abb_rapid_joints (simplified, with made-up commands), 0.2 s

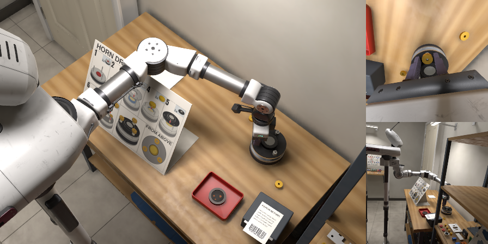R joints -9 93 100 80 86 81 162, 750 -305 890, 1 1 -100, 80 60 1, 34. Torso joints 674. Base. Camera 62 -655 2195, 36 37 -85, 70 -72 -1
MoveAbsJ [-8.5,93.3,99.9,80.5,85.5,81.0,161.7], v10, fine, tool0;
g_MoveTo 33.6;
Set_torso [673.8];
Set_base [0.0,0.0,0.0];

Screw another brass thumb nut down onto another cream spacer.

MoveAbsJ [-8.2,95.1,98.8,80.5,83.9,82.5,152.8], v150, fine, tool0;
Set_base [0.0,0.1,0.0];
